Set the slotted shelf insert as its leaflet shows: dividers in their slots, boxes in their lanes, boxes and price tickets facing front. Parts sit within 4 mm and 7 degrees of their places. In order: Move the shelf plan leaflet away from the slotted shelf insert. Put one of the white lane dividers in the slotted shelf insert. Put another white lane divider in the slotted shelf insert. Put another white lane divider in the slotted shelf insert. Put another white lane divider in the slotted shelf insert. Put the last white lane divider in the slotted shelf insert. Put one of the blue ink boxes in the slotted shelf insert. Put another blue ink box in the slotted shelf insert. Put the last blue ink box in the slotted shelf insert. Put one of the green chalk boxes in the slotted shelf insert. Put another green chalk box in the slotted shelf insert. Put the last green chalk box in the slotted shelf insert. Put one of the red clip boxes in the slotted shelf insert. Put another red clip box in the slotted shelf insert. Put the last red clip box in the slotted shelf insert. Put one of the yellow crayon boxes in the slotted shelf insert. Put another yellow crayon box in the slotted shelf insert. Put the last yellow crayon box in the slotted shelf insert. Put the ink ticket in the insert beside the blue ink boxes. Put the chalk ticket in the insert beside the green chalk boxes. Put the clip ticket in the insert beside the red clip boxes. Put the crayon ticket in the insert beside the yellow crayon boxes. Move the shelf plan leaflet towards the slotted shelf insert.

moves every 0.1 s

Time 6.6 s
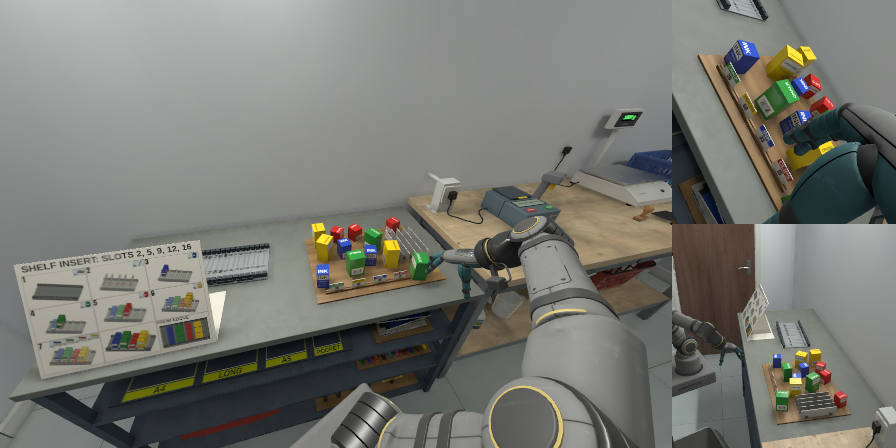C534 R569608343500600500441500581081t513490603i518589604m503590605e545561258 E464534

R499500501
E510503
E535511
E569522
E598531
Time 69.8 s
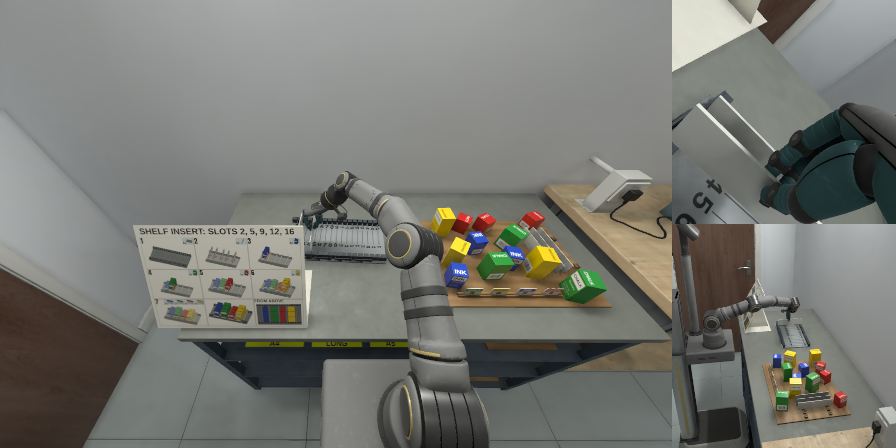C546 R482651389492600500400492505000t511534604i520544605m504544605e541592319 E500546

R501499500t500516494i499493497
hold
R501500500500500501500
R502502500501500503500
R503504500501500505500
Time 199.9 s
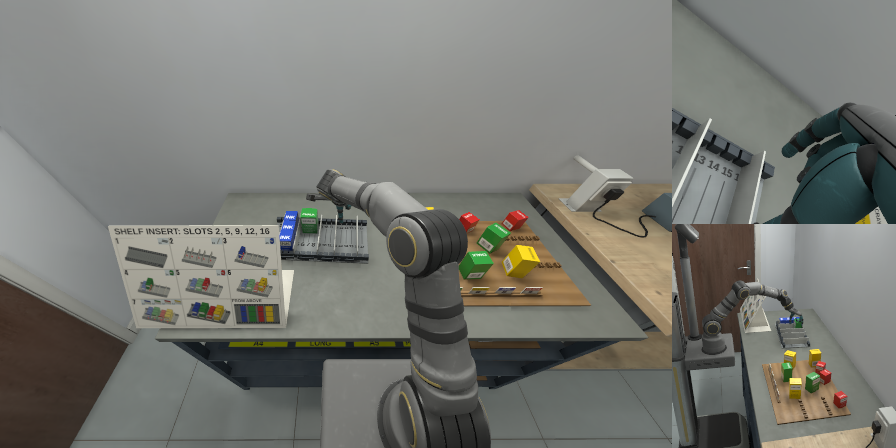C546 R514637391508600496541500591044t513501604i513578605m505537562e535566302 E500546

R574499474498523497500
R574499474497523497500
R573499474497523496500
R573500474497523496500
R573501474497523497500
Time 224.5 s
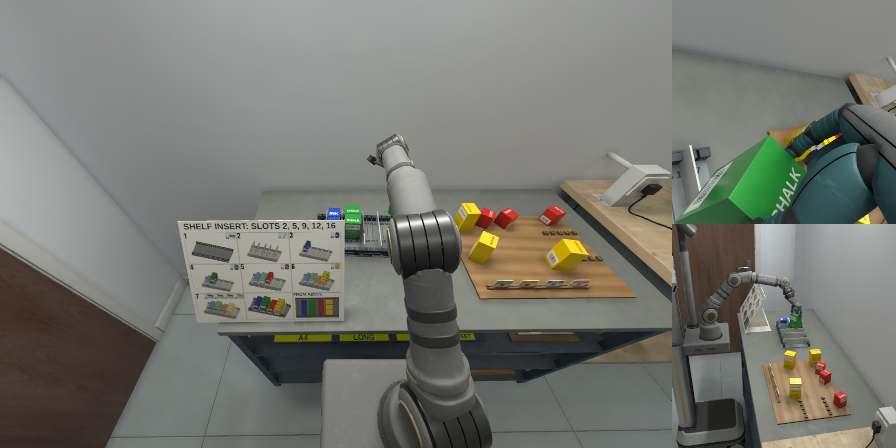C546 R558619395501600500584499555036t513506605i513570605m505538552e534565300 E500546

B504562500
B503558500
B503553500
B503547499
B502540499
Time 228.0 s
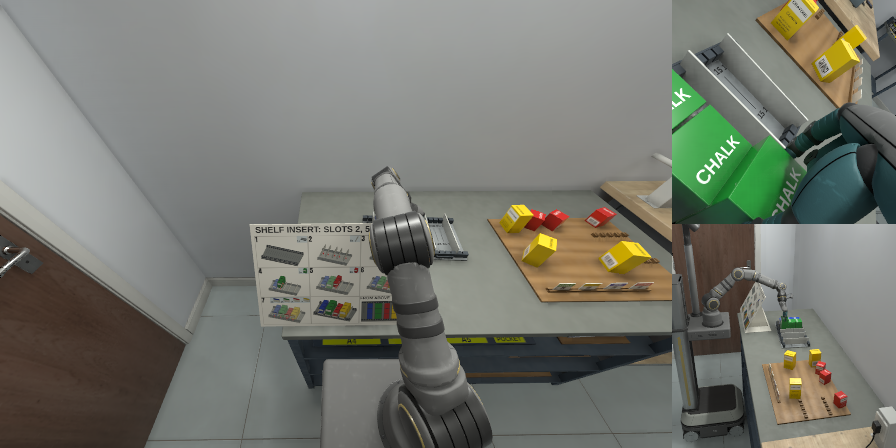C546 R564642382501600500600499495036t513506605i513570605m505538552e528572306 E500546

R500512500
R500515500
R501514499
R501509499
hold
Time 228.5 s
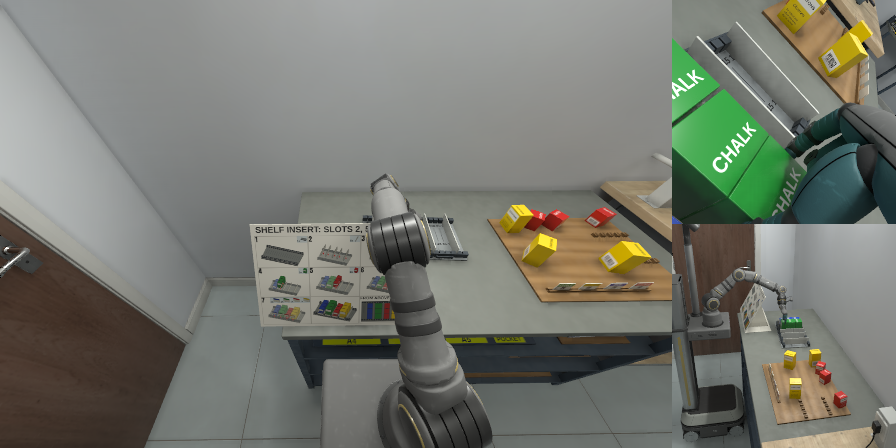C546 R564648382501600501600500495036t513506605i513570605m505538552e528574307 E500546

R500501500
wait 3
Rt501513499i501487499
Rt500504500i500496500
Rt500499500i500501500
Rt500499500i500501500
Rt500498500i500501500
Rt500498500i500502500
Rt500496500i500505500m500500502
Rt500497500m500499505
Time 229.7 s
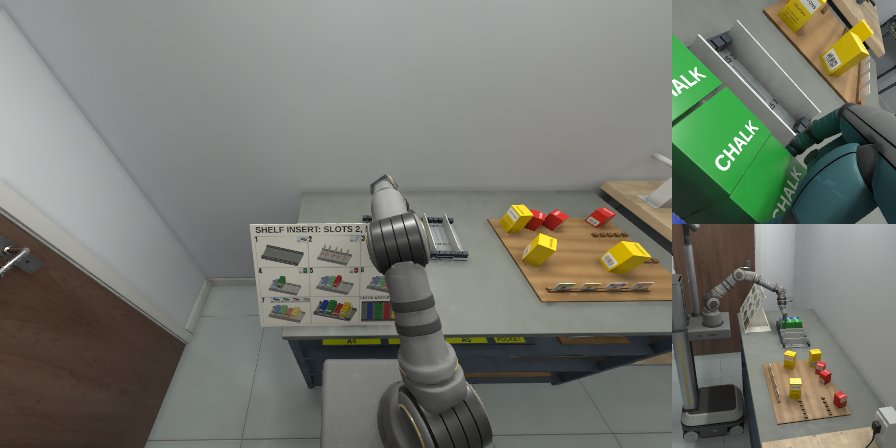C546 R564648382501600501600500495042t512502604i512575605m505538553e528574307 E500546

Rt500499500m500498506
Rm500499506
Rm500500505
hold
hold
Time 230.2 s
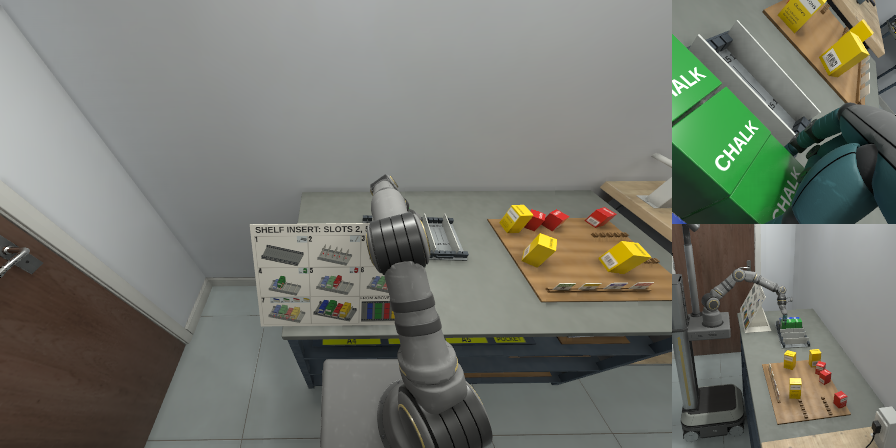C546 R564648382501600501600500495043t512501604i512578605m505536561e528574307 E500546

R501483500m500500501
R502467501500498500500
R506458503500488500500
R511461505500476500500
R514470506500467500500
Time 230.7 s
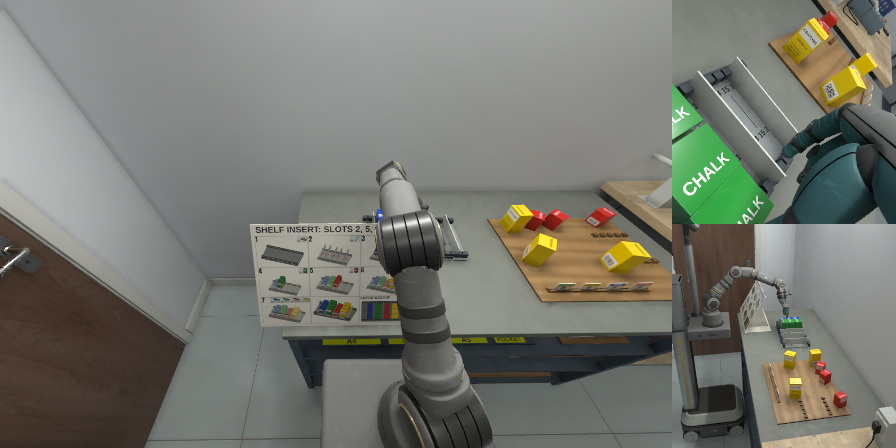C546 R566635383500600501599500514043t512501604i512578605m505536562e530568302 E500546

R514478506500464500500
R512485506500463500500
R510488506500463500500
R508490504500463500500
R507491503500463500500
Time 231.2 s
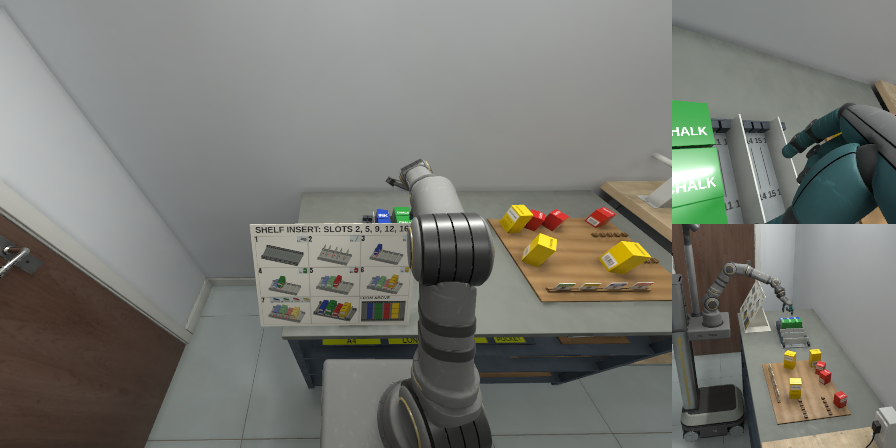C546 R570628386500600500575500566043t512501604i512578605m505536562e538559293 E500546

R506493501500463500500
R505495499500462500500
R505496497500462500500
R504496496500462500500
R504497494500463501500
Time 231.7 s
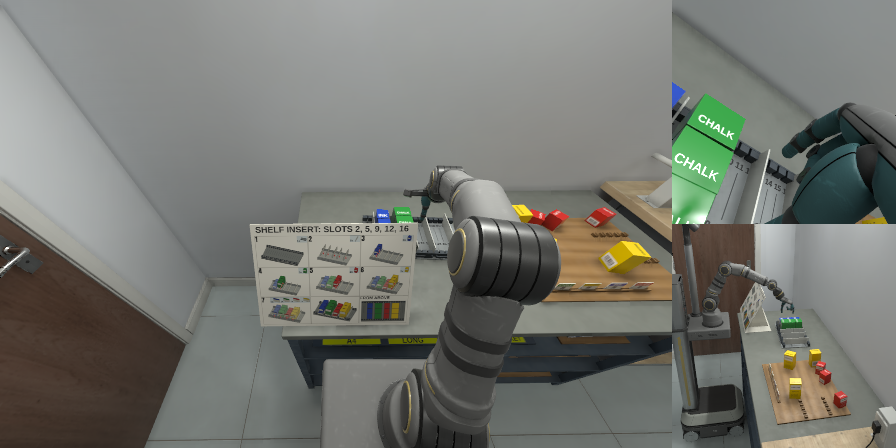C546 R572626385501600500526500597043t512501604i512578605m505536562e549555287 E500546

R503498492500463501500
R503499490500462501500
R503500488500462501500
R503501486500462501500
R504503484500462501500
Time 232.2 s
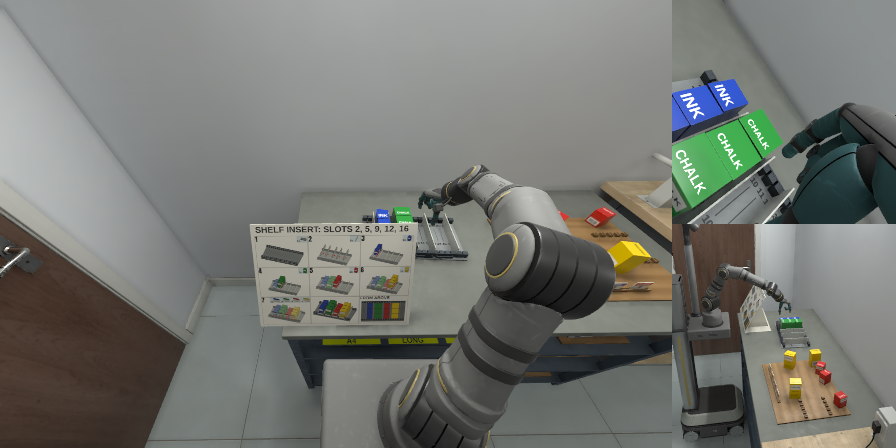C546 R574626379501600500468500595043t512501604i512578605m505536562e560557284 E500546

R505505482500462501500
R506508481500462501500
R507515480499464501500
R507521481499467501500
R506517487499478500500
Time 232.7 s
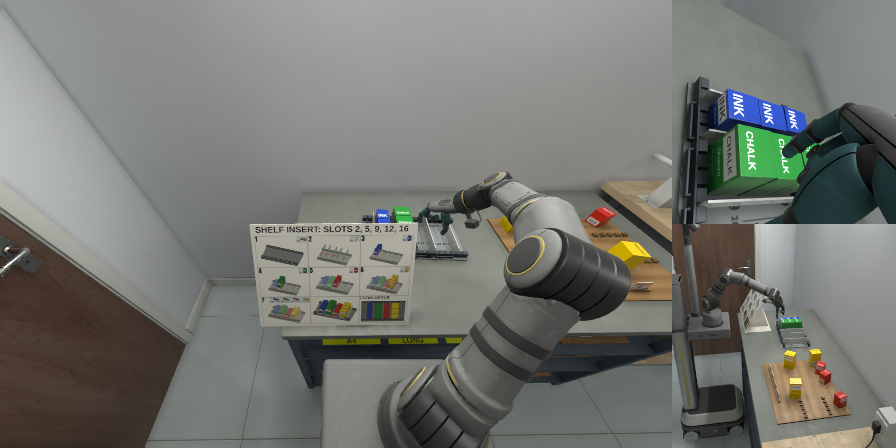C546 R577632371500600500423500564043t512501604i512578605m505536562e571562286 E500546

R503509494
R500502499500497500500
hold
R500500500
hold
hold
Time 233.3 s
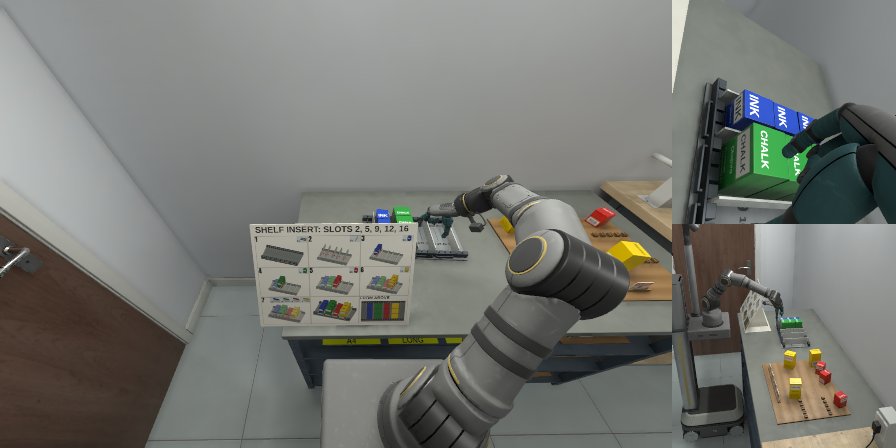C546 R577633370500600501420500559043t512501604i512578605m505536562e572564287 E500546

B500496500
B499487500
B498477500
B498468500
B497460500
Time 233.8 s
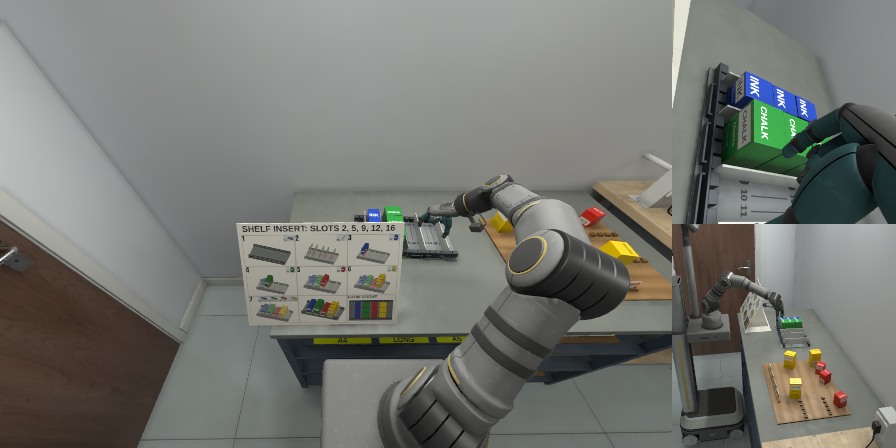C546 R577633370500600500420500559043t512501604i512578605m505536562e571563287 E500546

B497452501
B496445501
B496439500
B496435500
B496432500
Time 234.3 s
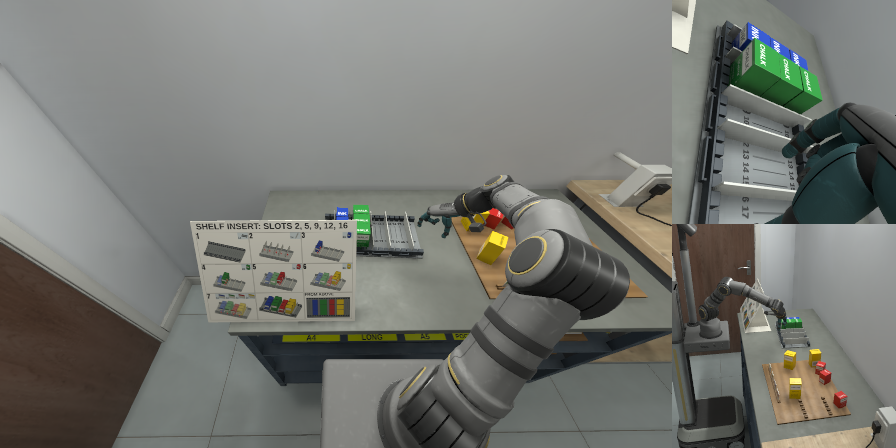C546 R577633370500600500420500559043t512501604i512578605m505536562e569563287 E500546

B495430501
B495429501
B495430500
B495432500
B495436500
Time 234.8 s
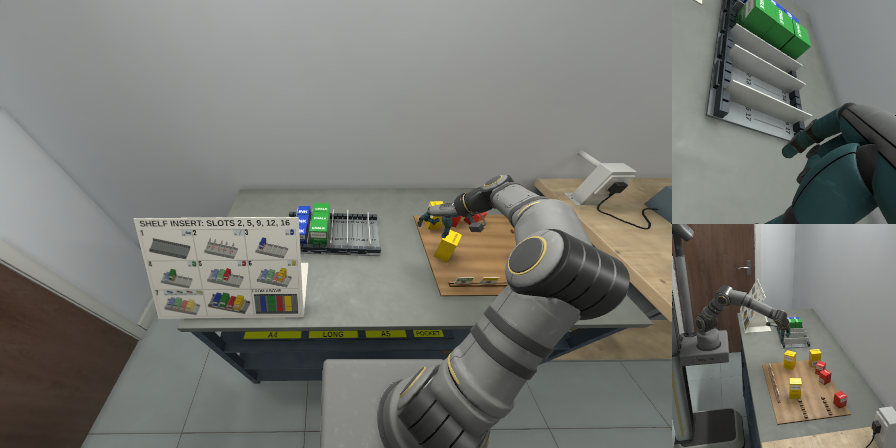C546 R577633370500600500420500559043t512501604i512578605m505536562e569564287 E500546

B496440501
B497446501
B497453500
B497461500
B498469500
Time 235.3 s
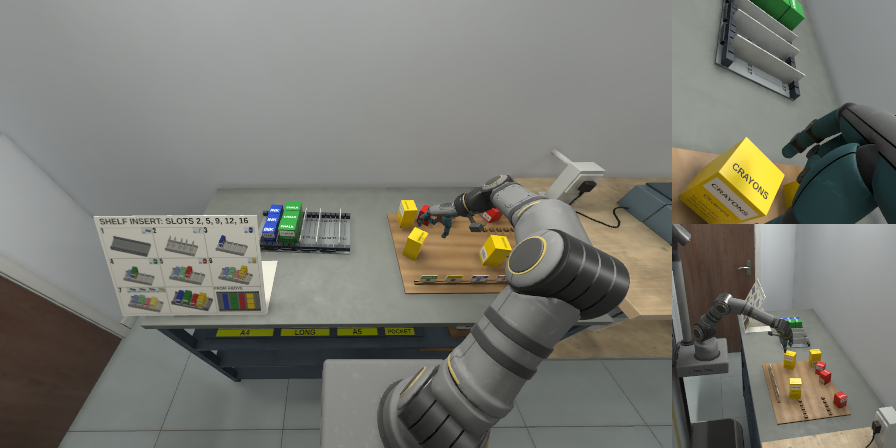C546 R577633370500600500420500559043t512501604i512578605m505536562e570564287 E500546

B499478500
B499488500
hold
hold
hold
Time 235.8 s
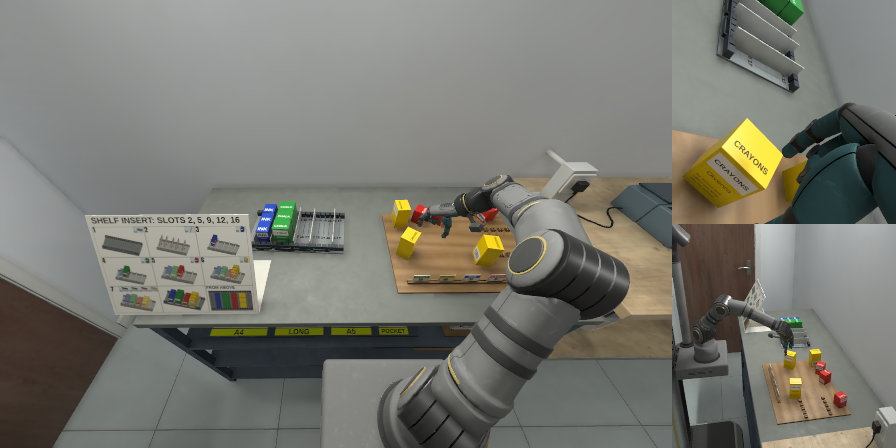C546 R577633370500600500420500559043t512501604i512578605m505536562e573564287 E500546

hold
hold
hold
hold
B508501501
B521503502
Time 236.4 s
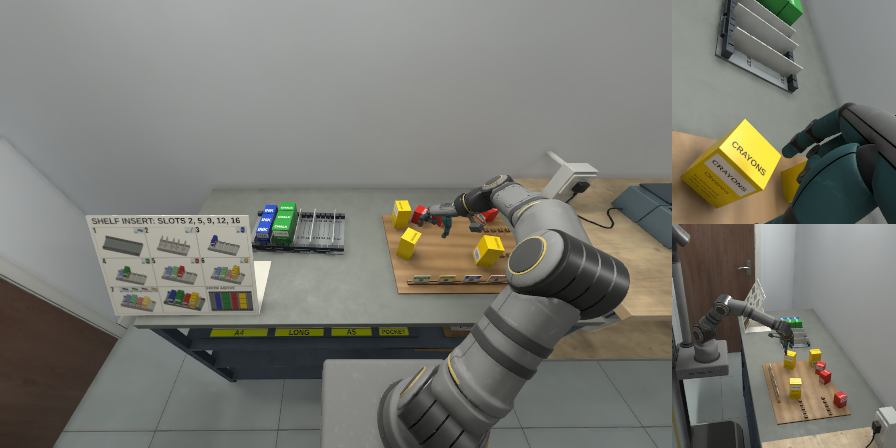C545 R577633371500600501420499559043t512501604i512578605m505536562e572564288 E500546

B530504502
B528504502
B516502501
hold
hold
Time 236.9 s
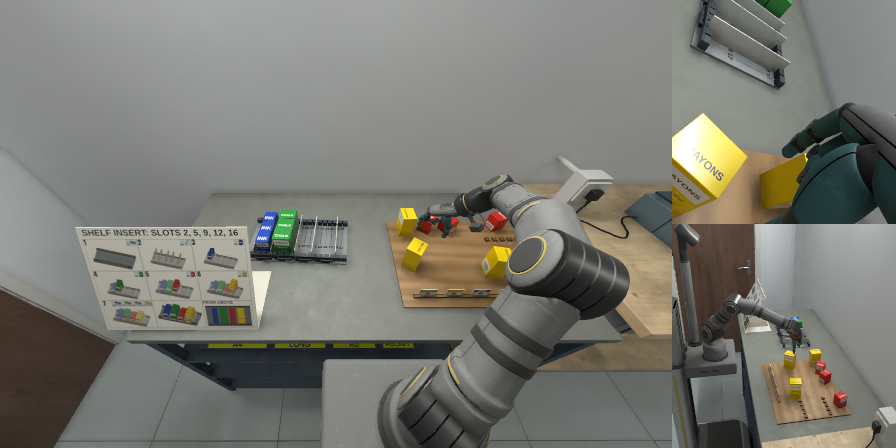C546 R577633370500600500420500559043t512501604i512578605m505536562e572564287 E500546

hold
hold
R506506517504500500500t500502500i500498500
R513512533509500499500i500499500
R518518547513500499500t500507501i500493501m500500499
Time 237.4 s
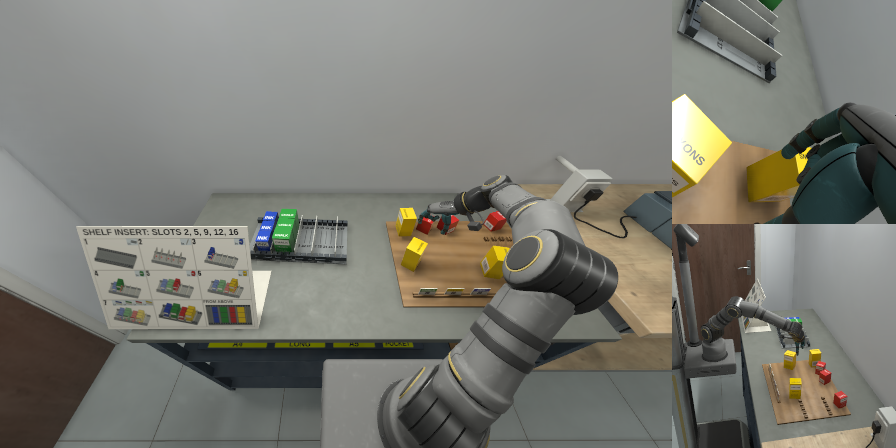C546 R580636377500600507420496559041t512502604i512576605m505536562e575567290 E500546

R520520553515500499500t500503500i500497500m500500501
R520521553515500499500t500505500i500495500m500501500
R519520551514500499500t500499499i500502499m500500501
R516517543513500499500t500501500i500498500
R513513534511500499500t500499500i500501500
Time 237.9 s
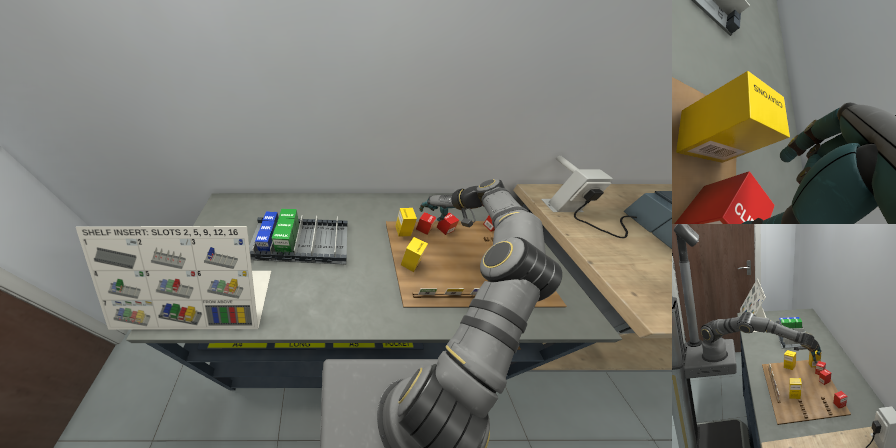C546 R588645400501596527419485557036t512506604i512572605m505536563e580586303 E500546

R509508521
hold
hold
hold
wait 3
R499499500
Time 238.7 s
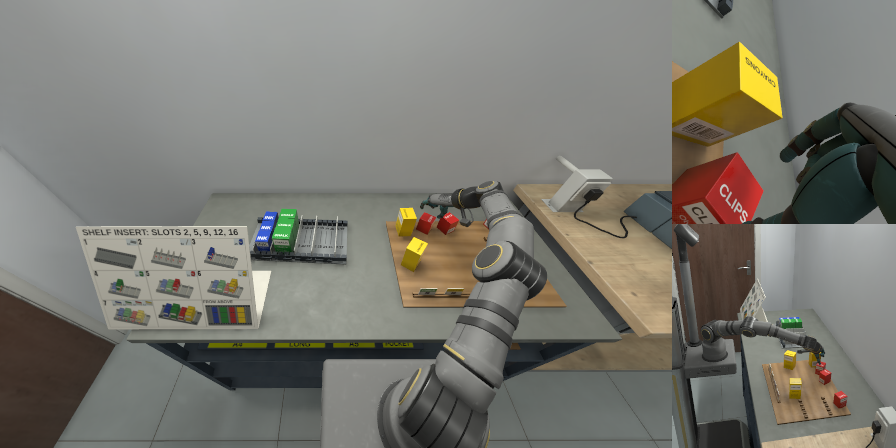C546 R589646404502595531419483556036t512506605i512573606m505536563e581592306 E500546

hold
R499499500
hold
hold
R500504500500501500500
R500509500
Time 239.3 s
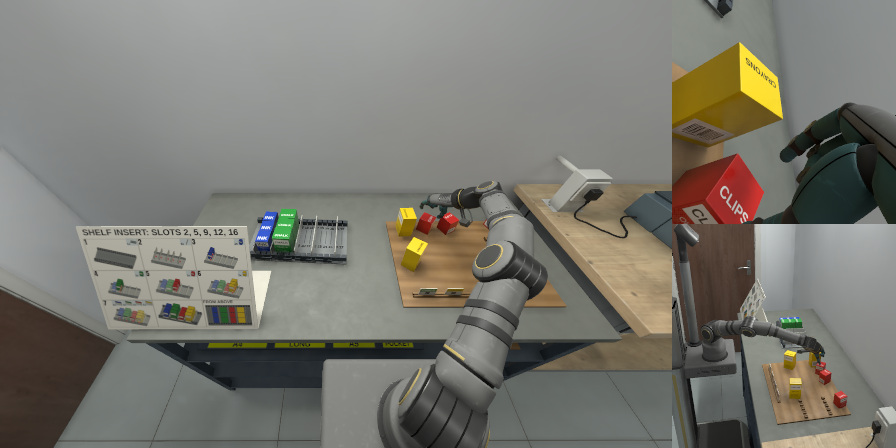C546 R589647404502595531419483557036t512506605i512573606m505536563e581592306 E500546

R500516500
R500522500
R500523500
R500520500
R500512500
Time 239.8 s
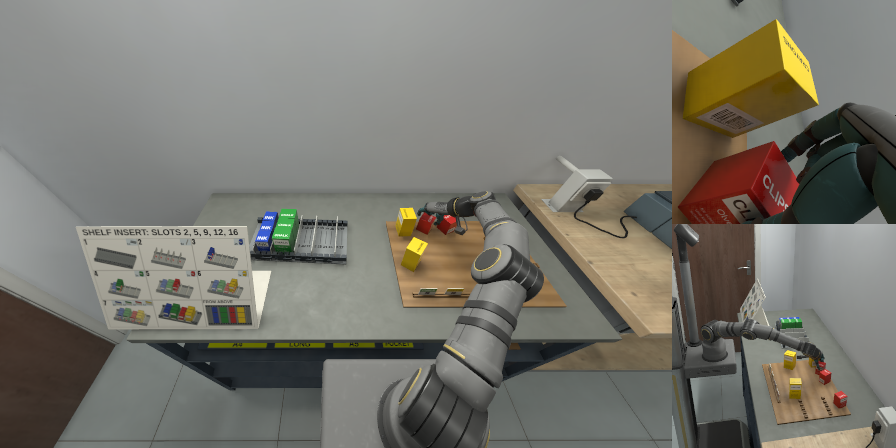C546 R589656404502595531420483557036t512506605i512573606m505536563e582595307 E500546

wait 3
Rt500502500i500498500
Rt500504500i500496500
Rt500504500
Rt500504500i500496500
Rt500504500i500496500
Rt500499500i500499500
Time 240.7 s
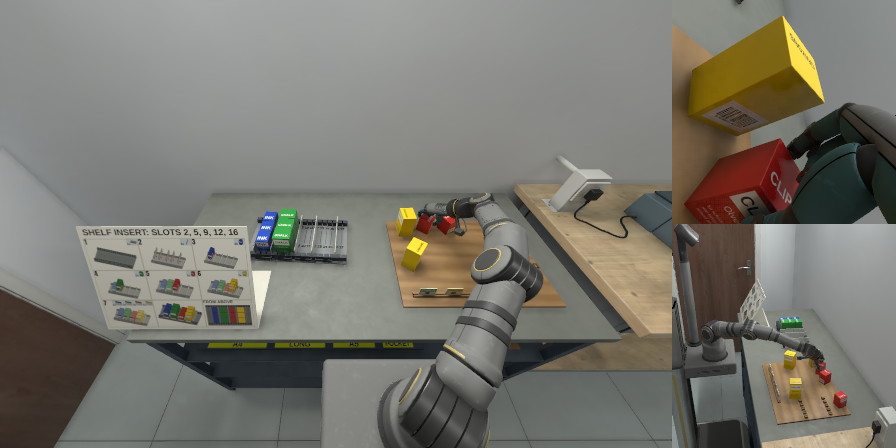C546 R589656404502595531420483557030t513510605i513567606m505536562e582596307 E500546

Rt501505500i501494500m500500499
Rt501512499i501488499m500500497
Rt501517497i502484497
Rm500500497
Rt501518497i502483497m500500497
Ri501483497
Rm500500497
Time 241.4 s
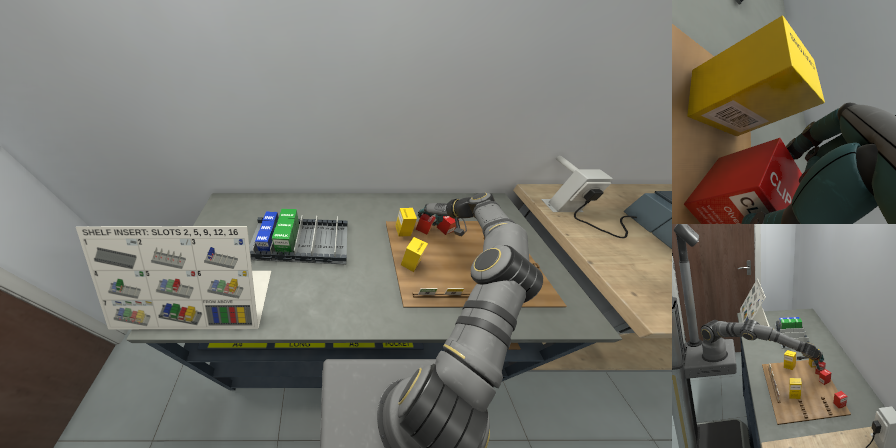C546 R589656404502595531420483557028t513511604i513566605m505536558e582596307 E500546

hold
R500497500
R500484500m500500498
R500467500
R500448499
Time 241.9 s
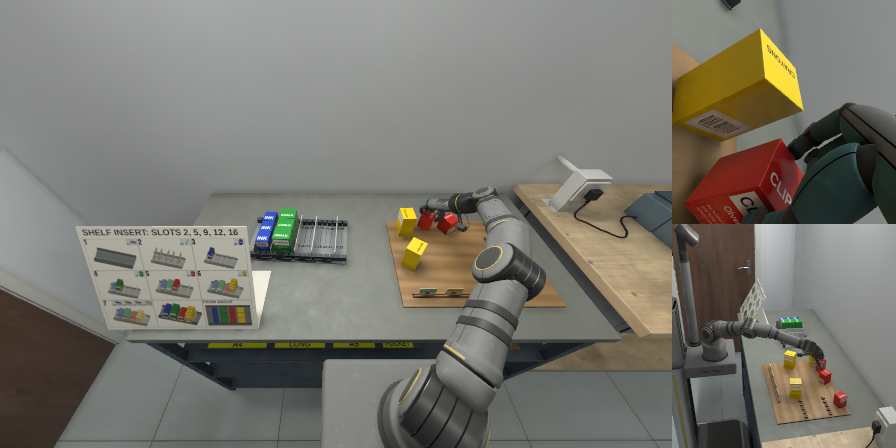C546 R589649404502595531420483557028t513511604i513566605m505536555e581594306 E500546

R497437499m500501498
R484440501500504500500
R467451503500508500500
R446469505500512500500
R433483505500515500500
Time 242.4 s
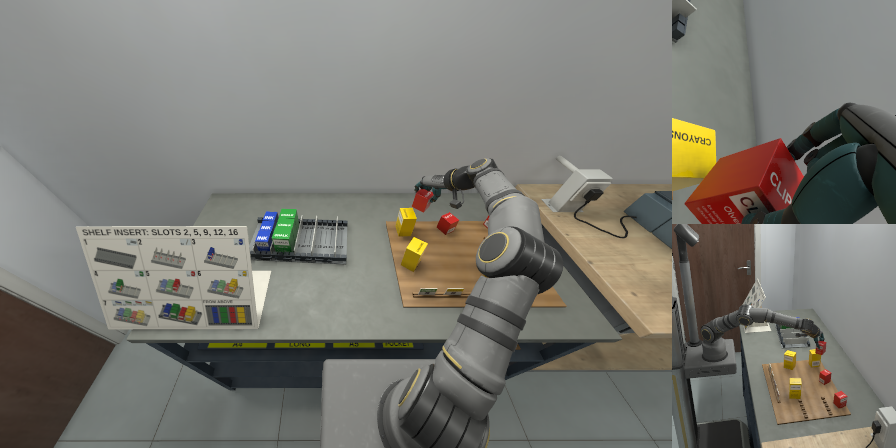C546 R576627405506595531426483565028t513511604i513566605m505537553e575578302 E500546

R426493505500518500500
R424497504500519500500
R423498503500519500500
R423499501500518500500
R423499500500519500500
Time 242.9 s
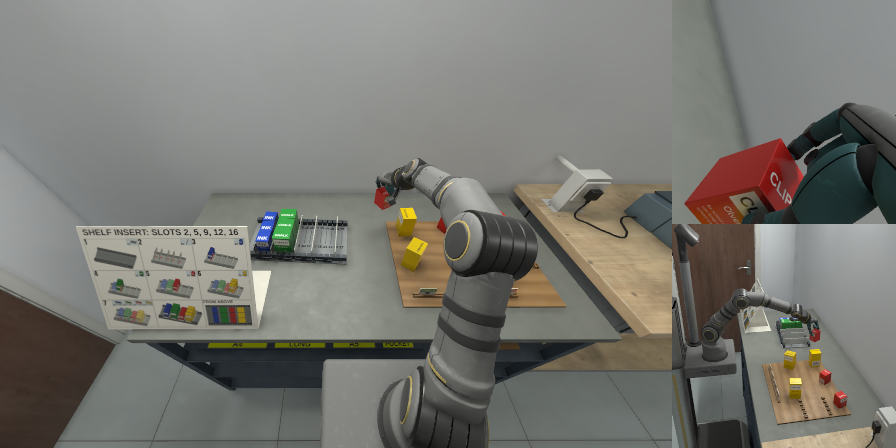C546 R542627406514595527448484584028t513511604i513566605m505537553e555564298 E500546

R424499499500519500500
R424499498500519500500
R424499497500519500500
R424500496500520500500
R424501495500520499500
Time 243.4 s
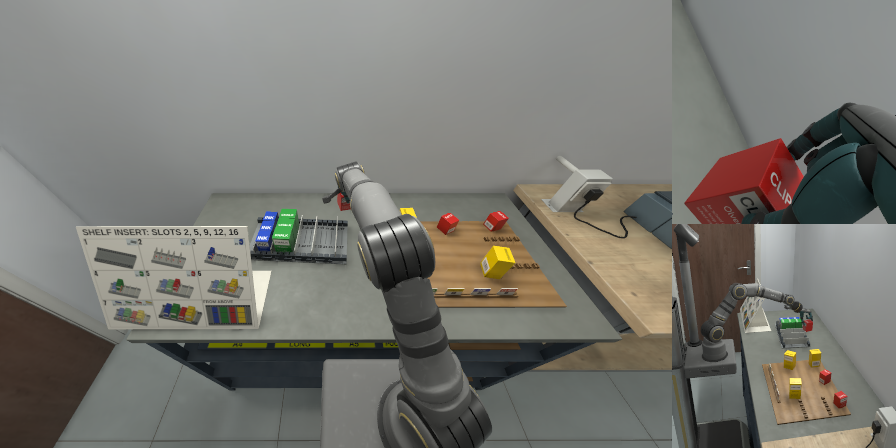C546 R508627405521596521475484596028t513511604i513566605m505537553e523565296 E500546

R424502493500520499500
R426505492501519499500
R434515491501516499500
R447526492501513500500
R468535495500508500500
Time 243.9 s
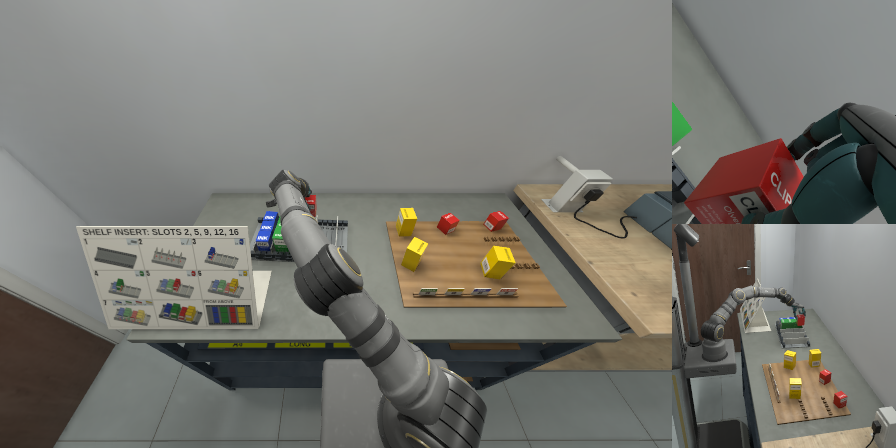C546 R478633401526595515500484599028t513511604i513566605m505537553e501582296 E500546

R487536498
R498525500
R501512500
hold
hold
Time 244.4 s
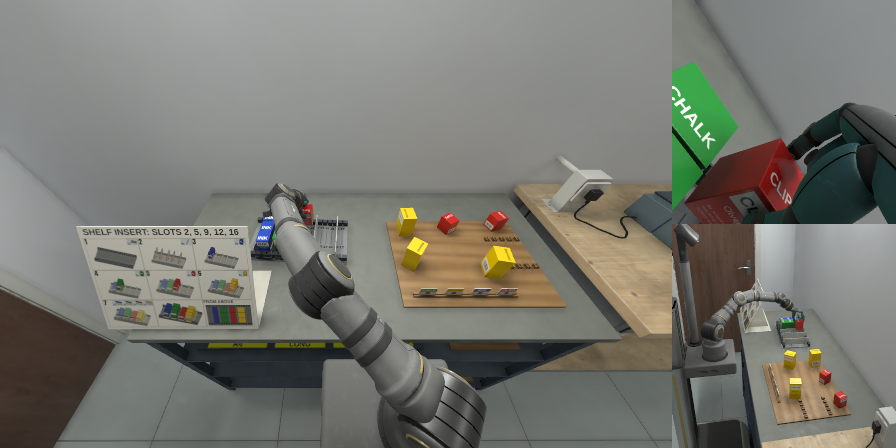C546 R476642401527595515502484599028t513511604i513566605m505537553e498588297 E500546

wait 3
R502499500
hold
R502499500
hold
hold
R501504499
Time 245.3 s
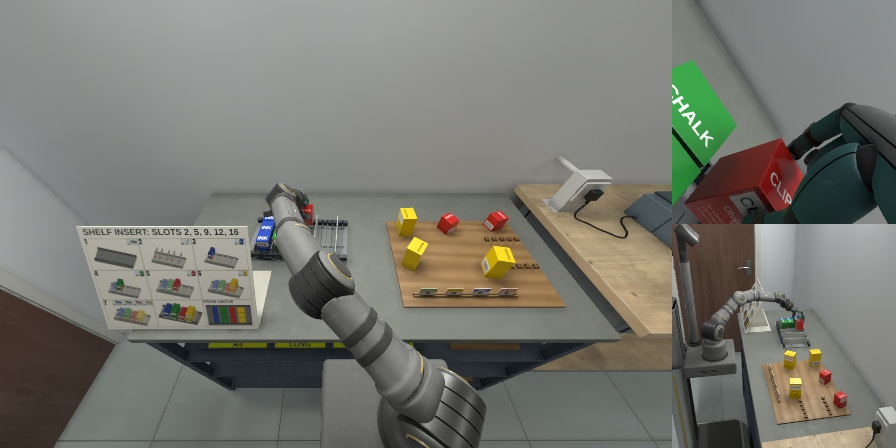C546 R476642401527595515502484599028t513511604i513566605m505537553e498588297 E500546

R501509499
R501515500499501500500
R502518502
R502520503
R501519503
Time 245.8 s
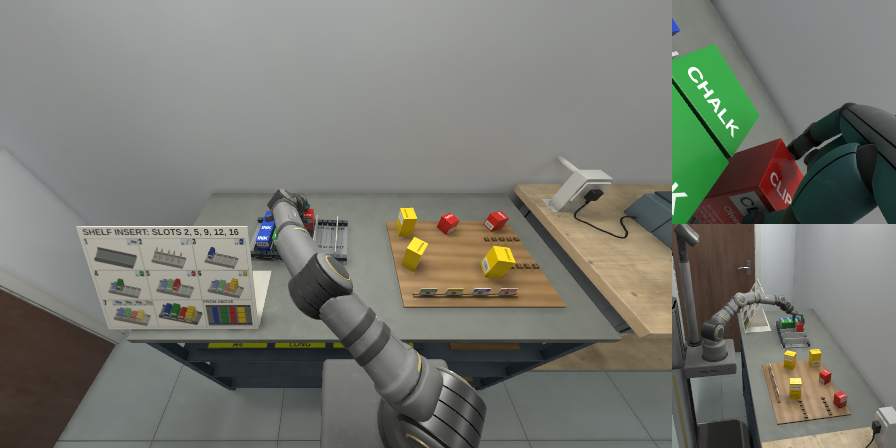C546 R477648401527595514503485599028t513511604i513566605m505537553e497591298 E500546

R501517503
R501514503
R501512502
R501509501
R501506500
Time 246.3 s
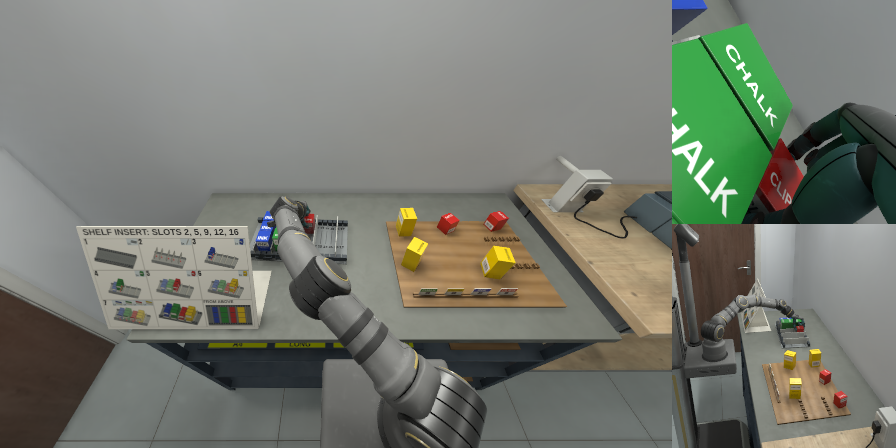C546 R476655402527595514503485599028t513511604i513566605m505537553e497595300 E500546

hold
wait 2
Rt500514498i501488498
Rt500505500i500496500
Rt500499500i500501500
Rt500499500i500501500
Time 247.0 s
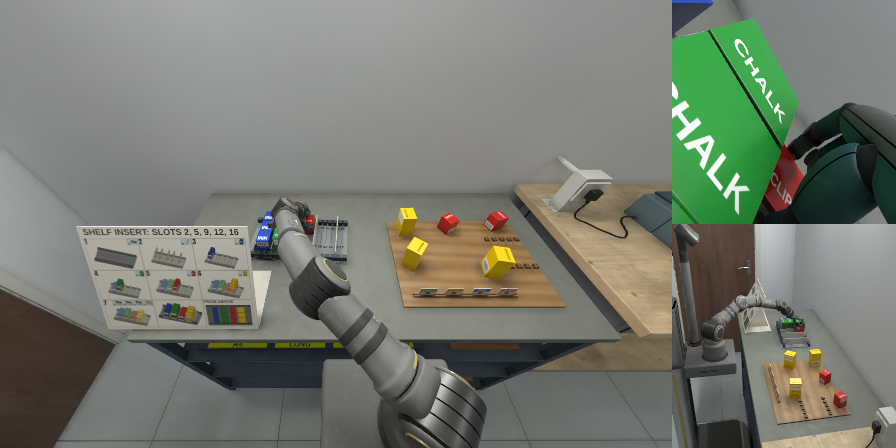C546 R477656402527595514503485599030t513510604i512567605m505537553e496595300 E500546

Rt500498500i500501500
Rt500498500i500502500
Rt500495500i500505500m500500501
Rt500497500m500499505
Rm500500505
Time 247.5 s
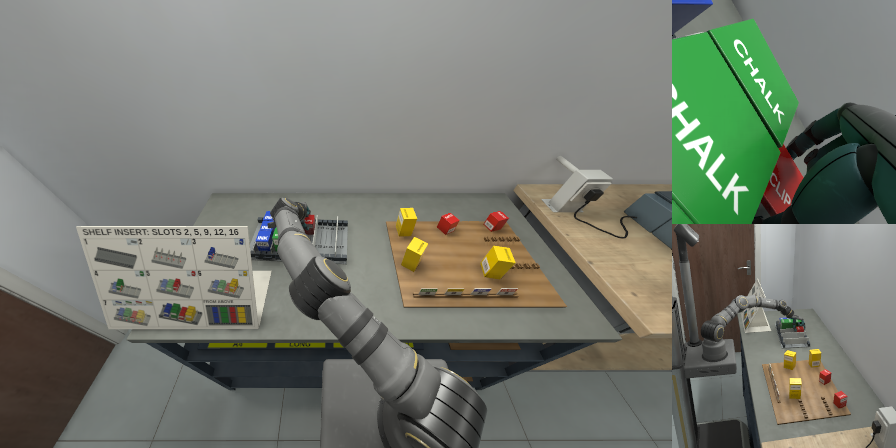C546 R477656402527595514503485599037t512505604i512572605m505537554e496595300 E500546

Rm500500505
Rm500500505
hold
Rm500500503
hold
hold
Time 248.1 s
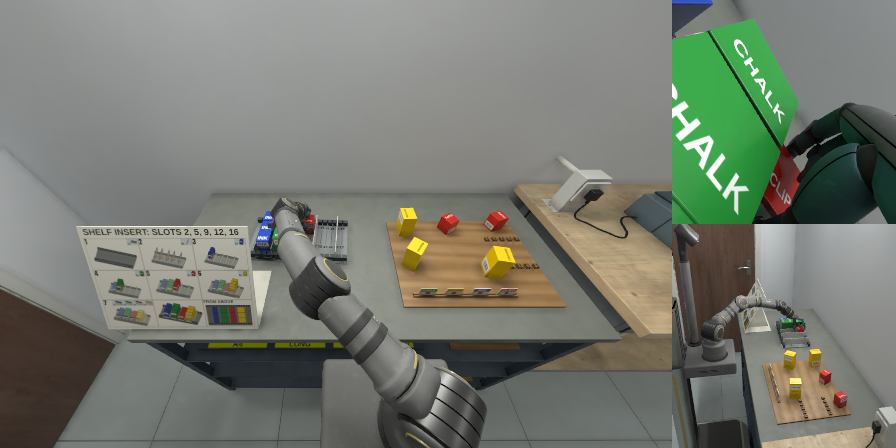C546 R477656402527595514503485599037t513505604i512573605m505537562e496595300 E500546

R501483500
R506468500
R526461501500505501500e505477493
R549466502500510503500e509472493
R566475502500514504500
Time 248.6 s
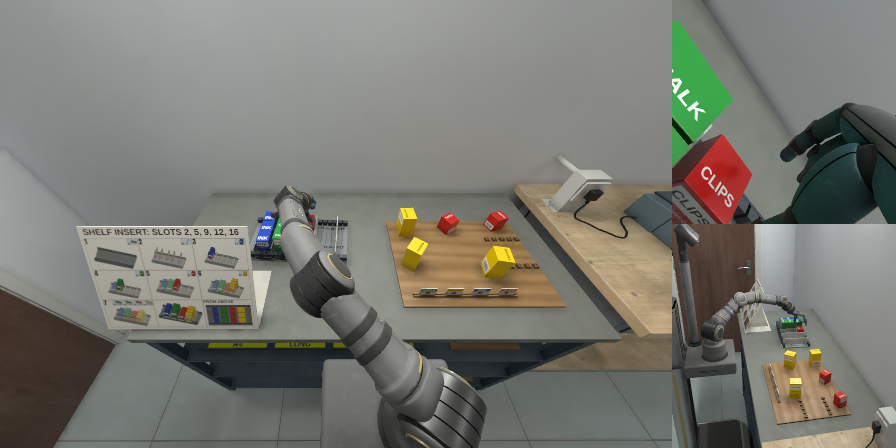C546 R484645403526596513508485599037t513505604i512573605m505537562e498588298 E500546

R574481502500516504500
R577486502500517504500
R578488502501517504500
R578490502501517504500
R578491502501517504500
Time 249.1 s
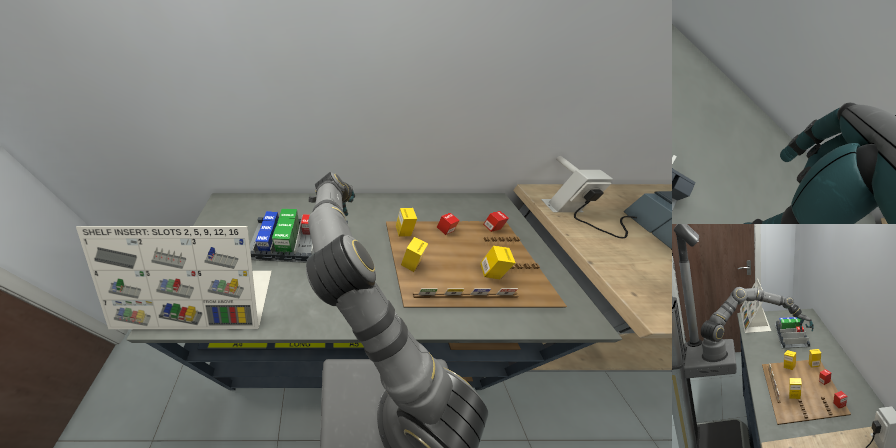C546 R518638403522597507534485593037t513505604i512573605m505537562e506578298 E500546

R578491502501517504500
R578492501501517504500
R578493501502517504500
R578495501502517503500
R578495501502517503500
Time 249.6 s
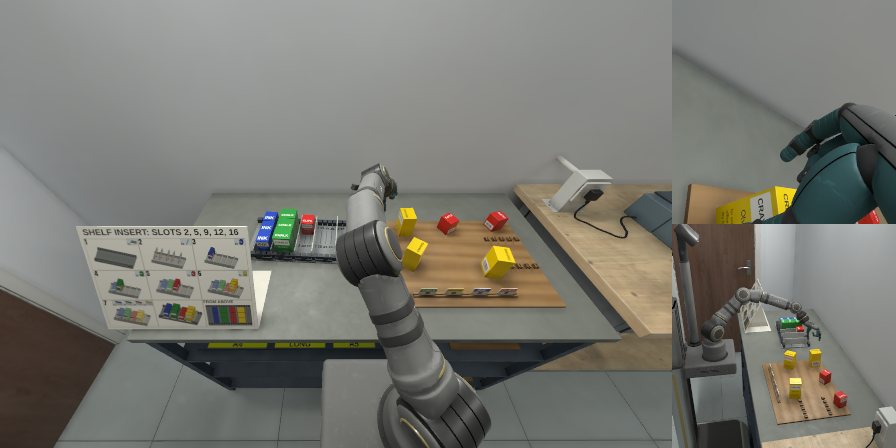C546 R553635404517598504558486580037t513505604i512573605m505537562e518575304 E500546

R578495500503517503500
R579496500503517504500
R579497500503518503500
R578498500503518503500
R576501499504517503500
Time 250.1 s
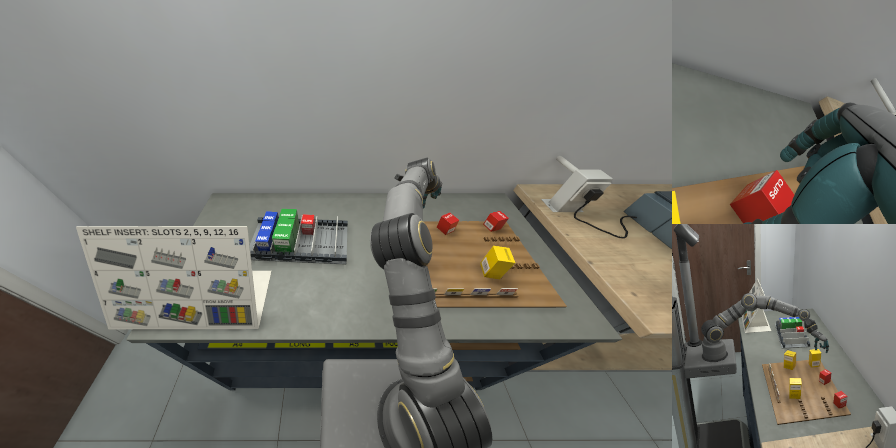C546 R585633404513599504577487563037t513505604i512573605m505537562e533580313 E500546

R569510499504515503500
R557520499503513502500
R536531500502508501500
R516535500
R504526500
